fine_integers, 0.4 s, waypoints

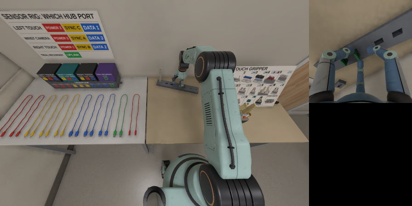R 642 7 43, -1 0 -100, 97 25 -1, 37, tips 0 -26 146, 23 13 147, -23 13 147. Base. Head 0 58. Camera 38 210 705, 53 0 -85, 0 -100 0
64225,690,4314,-19221,-24798,140,3727,0,-2645,14640,2318,1322,14661,-2325,1326,14656,0,0,0,-15,10118

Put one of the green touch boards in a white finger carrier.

64227,691,4314,-19231,-24801,130,2692,0,-2152,14541,1649,982,14464,-1656,986,14459,20,2,0,-11,10115
